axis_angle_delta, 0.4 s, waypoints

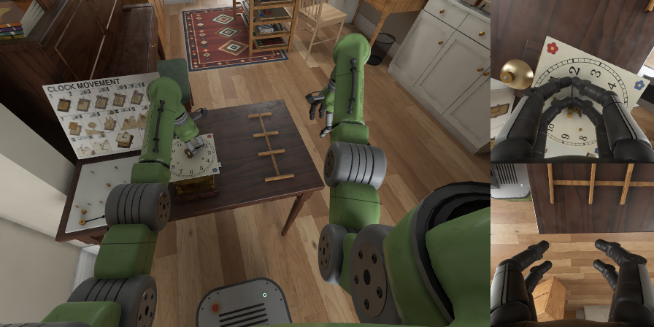R 571 -395 213, 0 0 -100, 100 0 0, 70, tips 19 -43 147, 18 43 147, -18 43 147, -18 -43 147. L 629 53 141, 6 -16 -99, -94 -35 0, 0, tips 19 5 147, 18 -8 147, -18 -7 146, -18 7 146. Base. Camera 105 -17 752, 55 -12 -82, -21 -98 0

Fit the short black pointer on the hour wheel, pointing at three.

right position: 0.0 0.0 0.0; gripper: 6.9; thumb: 0.0 0.0 0.0; index: 0.0 0.1 0.0; middle: 0.0 0.0 0.0; ring: 0.0 0.0 0.0
left position: 0.0 0.0 0.5; rotation: -0.53 -0.84 -0.12 0.1; gripper: 0.0; thumb: 0.0 -0.2 -0.2; index: 0.0 0.4 -0.1; middle: 0.0 0.4 -0.1; ring: 0.0 -0.4 -0.1
